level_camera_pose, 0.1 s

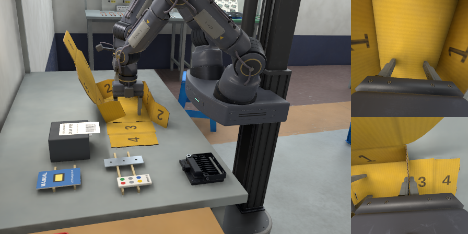R -221 455 1296, -15 99 -4, -24 0 97, 3. L -152 508 1141, 0 100 0, 97 0 24, 76. Base. Camera 523, 2 41 91, 100 -6 0
R445614574485599496476500597003 L462627535500600500597500524076 B500500500

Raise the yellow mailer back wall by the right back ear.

R447617575484599496475500597005 L462630535500600500597500525076
